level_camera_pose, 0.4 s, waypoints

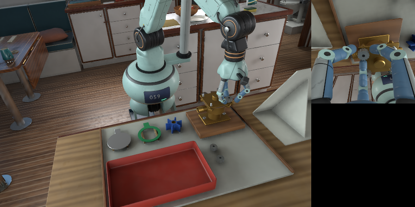R 224 456 670, 1 100 0, -91 0 41, 33, tips 0 -24 147, 21 12 146, -22 12 147. Base. Camera 593, -5 56 82, 100 8 0
R556614418501600500409500541033t500500500i500500500m500500500 B500500500

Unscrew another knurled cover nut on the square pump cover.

R556614418500600500408500539015t500509500i494497500m508495500
